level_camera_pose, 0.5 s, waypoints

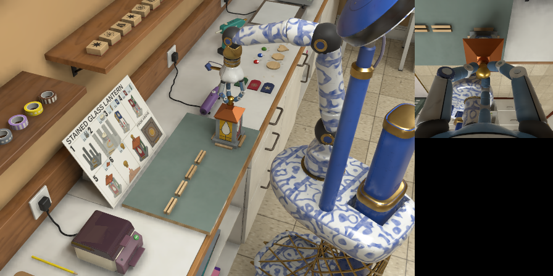R 91 1009 1403, 1 100 0, 79 0 62, 22, tips 0 -20 146, 17 6 146, -14 13 146. Base. Camera 1230, 0 65 76, 100 0 0
R523752601501600500579500562022t500500500i500500500m500500500 B500500500

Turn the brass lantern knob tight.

R523752601501600500578500562024t500499500i500501500m498499500
